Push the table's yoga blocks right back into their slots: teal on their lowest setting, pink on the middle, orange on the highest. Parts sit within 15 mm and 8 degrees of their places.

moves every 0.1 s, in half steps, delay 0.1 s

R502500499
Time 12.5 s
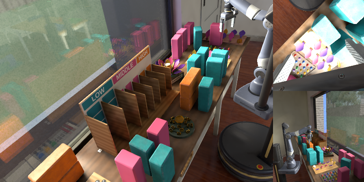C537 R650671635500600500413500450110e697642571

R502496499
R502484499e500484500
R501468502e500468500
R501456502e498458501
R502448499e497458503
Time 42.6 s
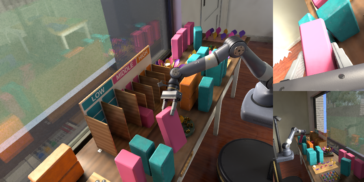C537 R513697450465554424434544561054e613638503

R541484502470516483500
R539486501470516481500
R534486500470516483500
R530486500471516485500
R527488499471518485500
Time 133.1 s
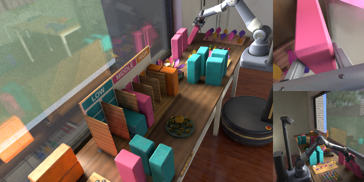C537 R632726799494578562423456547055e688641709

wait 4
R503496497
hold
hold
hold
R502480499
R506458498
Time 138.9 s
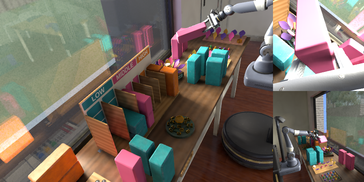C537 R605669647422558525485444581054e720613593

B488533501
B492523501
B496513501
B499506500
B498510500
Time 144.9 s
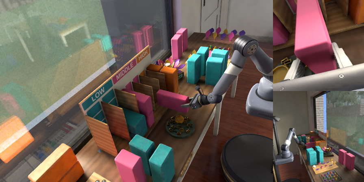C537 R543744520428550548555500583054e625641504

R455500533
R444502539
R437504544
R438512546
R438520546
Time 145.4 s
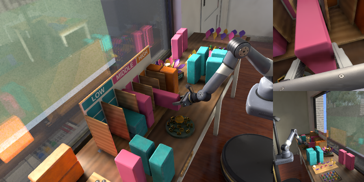C537 R529744528428550548555500583054e619646510

R439522543
R437524542
R440524541
R446522539
R463516526
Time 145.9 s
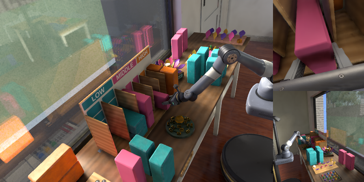C537 R511751541428550548556500583054e609659517

R482512515498500501536
R495504504
R501500502500500500500
hold
hold
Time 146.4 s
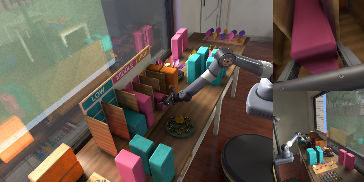C537 R505754545428550548555500583077e606664519

hold
hold
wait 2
R516492492
R533486479
R550476467
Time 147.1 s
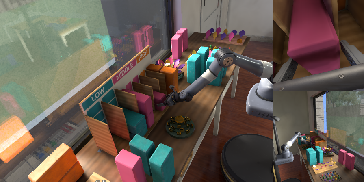C537 R508753542428550548555500583090e608661518

R563470462502498499500
R567452469504492499500
R563438481503484497515
R551426499505476496500
R538420516508470493500
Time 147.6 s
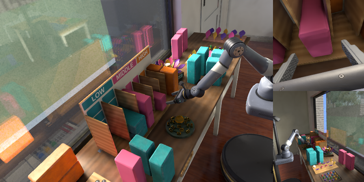C537 R524739536424550541545497589103e621643517

R529420526510468492500
R522422532510468492500
R519424536510468492500
R520424537510470492500
R519420542510470492500
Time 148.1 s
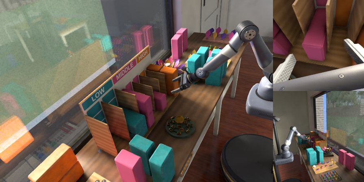C537 R530718544418553522516485598105e639628527

R522420548511470490500
R525426551512472487500
R525430552513476484500
R522444543510482488500
R516464526507488491500
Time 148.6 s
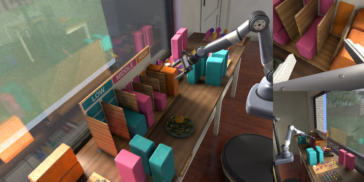C537 R536699557421561509490473596105e653621532

R509482512
hold
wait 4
R502500499
hold
hold
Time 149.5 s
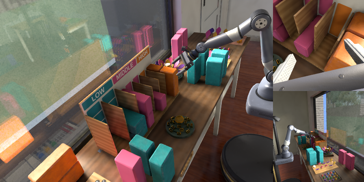C537 R537697559422562508487472595105e654620533

hold
B501497500
B503488500
B506475500
B510463500
B513453500
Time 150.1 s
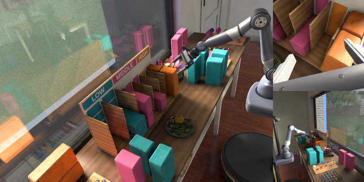C537 R540697568422562508487472595105e657620542

R501500502 B514445499
B515441499
B515442500
B515443500
B514447499
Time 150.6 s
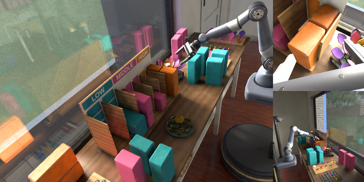C537 R551697599422562508487472595105e668620573

B512455499
B510464500
B506476500
B503489500
B502494500
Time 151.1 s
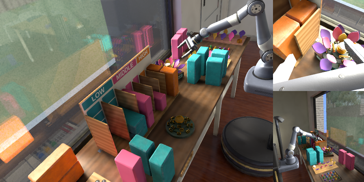C537 R557697616422562508487472595105e673620589

B504489500
B507478500
B511467500
B514457499
B517451499
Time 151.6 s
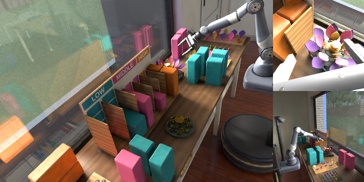C537 R560697627422562508487472595105e676620598

B519445500
B520442500
B520438499
B521437499
B521438499
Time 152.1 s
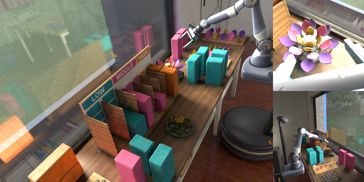C537 R569697660422562508488472595105e684620630

B520442500
B518446500
B516451499
B514458499
B512466500
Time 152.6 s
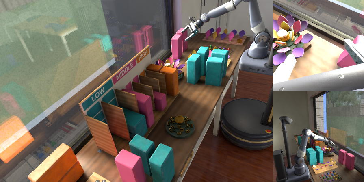C537 R578697694422562508488472595105e694620666

B508477500
B504488500
hold
hold
hold
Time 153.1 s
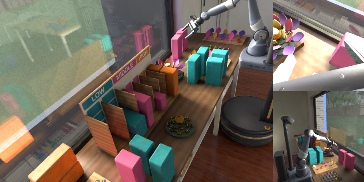C537 R579697700422562508488472595105e696620673

hold
hold
R504502516504496494500
R504506535509492488500
R505510554515490482500
R506512568520488478500
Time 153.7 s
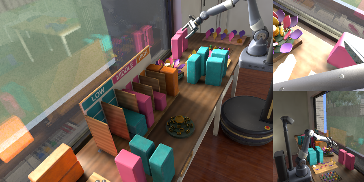C537 R580698703425566508484469594105e695621674

R506512574521486475500
R508512576521486475500
R510512575521486475500
R510512575521486475500
R511510572521488475500
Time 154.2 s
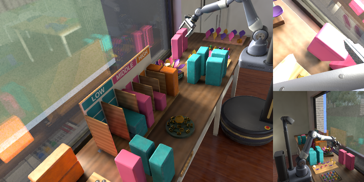C537 R581702725442580514461457582105e686627684

R511510572523488475500
R513510570523488475500
R513510572523488475500
R513508572523488477500
R513508572523488477500
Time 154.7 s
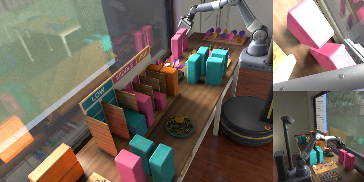C537 R584705745460588527441453566105e679635691

R515508571523488475500
R516508569521488475500
R512504551517492483500
R508502533513496489500
R505500515506498494500
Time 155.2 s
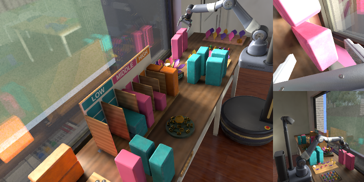C537 R587707762475588540426456551105e673642697

hold
hold
hold
hold
R501514508
R501530519
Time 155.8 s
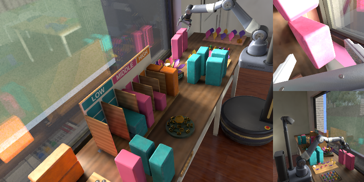C537 R587709764476588541425456550105e672643697

R499544526501498502500
R496548529
R495548527
R494542524
R495532517
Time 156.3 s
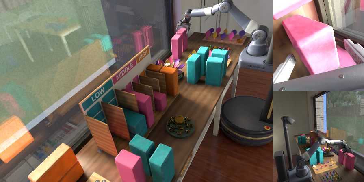C537 R585721771475588541425456549105e670649702

R498518507500500500497
R509506497
R521502488500500500494
R531500480
R536500476500500500496
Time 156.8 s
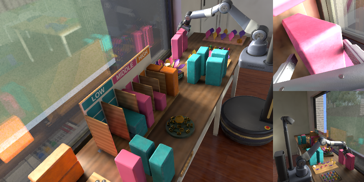C537 R588724770475588541425455549098e670649702

R540504475
R538504476500500500497
R538504476
R540500475500500500496
R540500475
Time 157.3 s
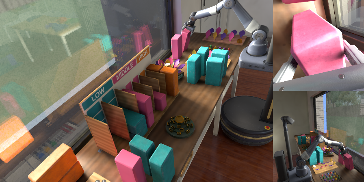C537 R598726764475587542425455549087e677639697

R536500476498500501496
R529500481
R523500487
R512500493
hold
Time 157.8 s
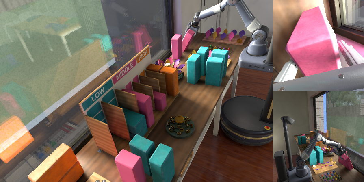C537 R604726760475588541425455549083e681635695

hold
R502498499500500500469
hold
hold
hold
hold
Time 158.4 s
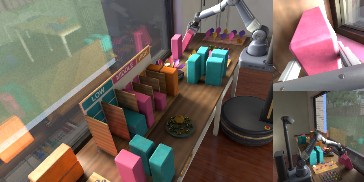C537 R605726759475588541425456549068e682635695

hold
hold
hold
R504498499502500499497
R504494499
R502480499
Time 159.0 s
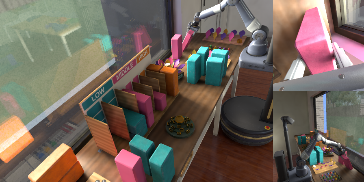C537 R605726759475588541425456549055e681635695

R500460500
R501432502500502506500
R500408506502504512500
R500400511503506520500
R497402514503508526500
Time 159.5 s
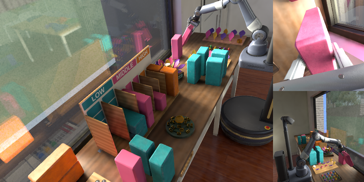C537 R604710760471586542429451550054e686630692

R496414512503508531500
R497424510502508533500
R497432503502508535500
R499440496502508535500
R497446486500508534500
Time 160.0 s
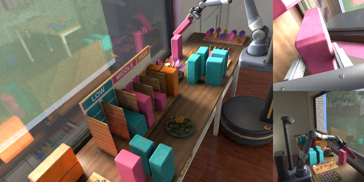C537 R603689762450573547451432554055e697623687

R497452475495506534500
R494460460493504534500
R494466447493504534500
R491474435491502533500
R489478428488502532500
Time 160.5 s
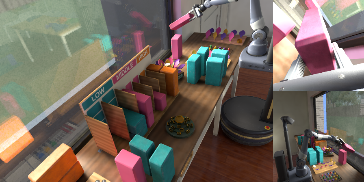C537 R601678752431556546478423560055e706618680

R488484421486502533500
R488488413486500533500
R486490409486500531500
R486492409485502529500
R491494429489502523500
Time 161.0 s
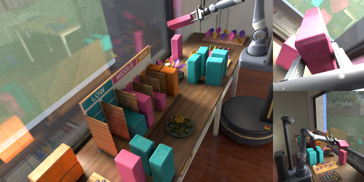C537 R597674729417539541501429570055e713615672

R496494453493500515500
R497496475
R499498492499500503500
hold
hold
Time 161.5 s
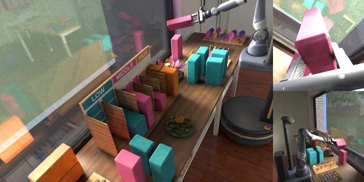C537 R596674720414533540508433574055e715615669

B500501500
B498505500
B494514500
B490524500
B486533500
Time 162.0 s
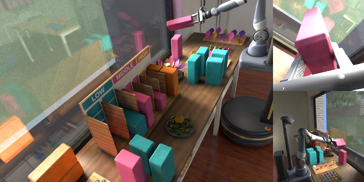C537 R595674715414533540508433574055e713615663

B482541500
B479548500
R502496495 B478554500
B476558500
B474561500
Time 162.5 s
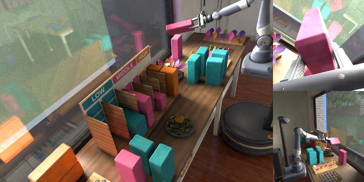C537 R590674689414533540508433574055e709614641

B474561500
B475559499
B476556499
B478553500
B481547500
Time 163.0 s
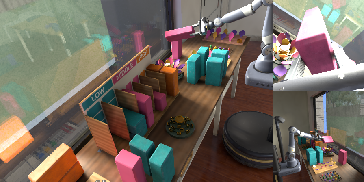C537 R583674651414533540508433573055e701614600

B483540500
B486531500
B490522500
B495513500
B498507500
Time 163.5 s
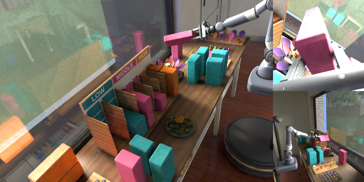C537 R579674635414533540508433573055e698614584

B497512500
B494525500
B491540500
B488550500
B486554500
